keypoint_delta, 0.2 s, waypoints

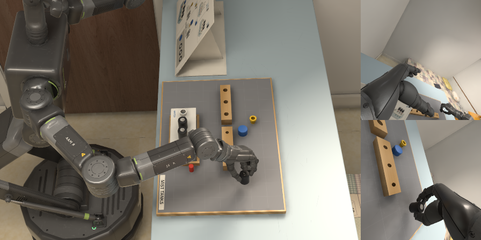R 91 1560 1041, 21 93 -29, 82 0 58, 24, tips 15 27 125, 24 66 126, 6 66 125, -10 41 57, -22 41 51. L -21 1222 1635, 22 24 -94, -97 -5 -24, 96, tips 15 12 123, 21 -106 124, 4 -106 125, -13 -107 122, -28 -104 102. Base. Camera 1637, -5 77 63, 100 7 0

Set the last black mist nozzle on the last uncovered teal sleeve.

R464475522508501510486501491t501513497i499493498m500497499r500501499l500500500 L500500500 B500500500
